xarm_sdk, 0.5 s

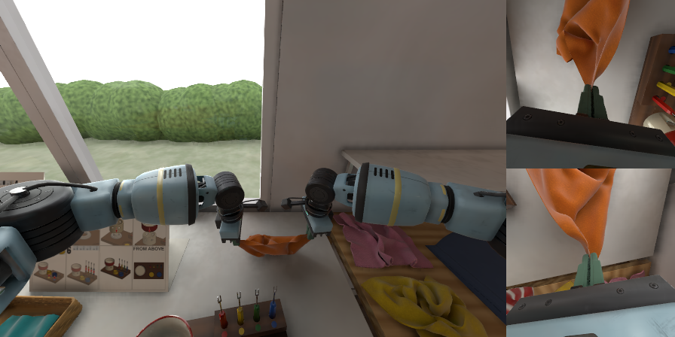R 567 -184 130, 12 -5 -99, 99 7 12, 2. L 545 52 130, 10 -5 -99, -99 4 -10, 2. Base. Head 0 29. Camera 192 0 577, 88 0 -48, 0 -100 0
right.set_servo_cartesian([567.4, -183.8, 130.4, 173.2, 3.3, 93.6])
right.set_gripper_position(16)
left.set_servo_cartesian([545.3, 51.7, 130.2, -174.1, -2.8, -92.4])
left.set_gripper_position(15)
base.move(0.0, 0.0, 0.0)
head.move(0.0, 28.6)

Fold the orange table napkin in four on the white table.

right.set_servo_cartesian([593.6, -188.3, 194.2, 169.0, 4.6, 90.0])
right.set_gripper_position(0)
left.set_servo_cartesian([587.1, 63.7, 196.5, -169.7, -5.0, -91.2])
left.set_gripper_position(0)
base.move(0.1, -0.1, 0.0)
head.move(0.1, 28.6)
